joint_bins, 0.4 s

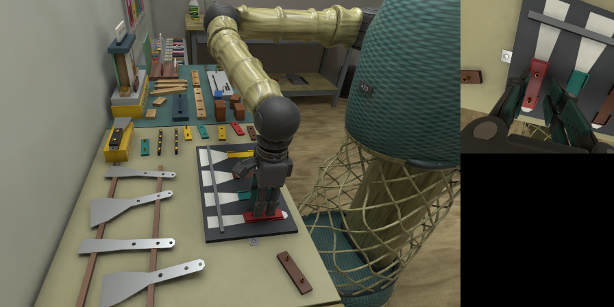R joints 92 7 80 103 90 80 -80, 580 225 54, 1 0 -100, -8 -100 0, 32. Torso joints 656. Base. Camera 778 635 523, -21 -78 -59, -97 23 4

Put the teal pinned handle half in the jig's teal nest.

130 157 129 127 130 130 155 74 130 128 128 128
